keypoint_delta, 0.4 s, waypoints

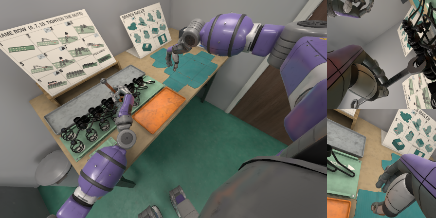R 48 388 556, 0 100 -1, -50 1 86, 28, tips 15 25 125, 24 68 126, 6 68 125, -10 40 66. L -216 382 360, -76 -13 64, -65 26 -72, 7, tips 13 -37 125, 22 -59 126, 4 -60 126, -10 -41 66. Base. Head -30 55. Camera 560, 0 82 58, 100 0 0

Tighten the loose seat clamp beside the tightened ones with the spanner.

R500500499503500497498500504t500500500i500500500m500500500r500500500 L508503512508497509500507499t502483494i499509497m500508497r500500499 B500500500
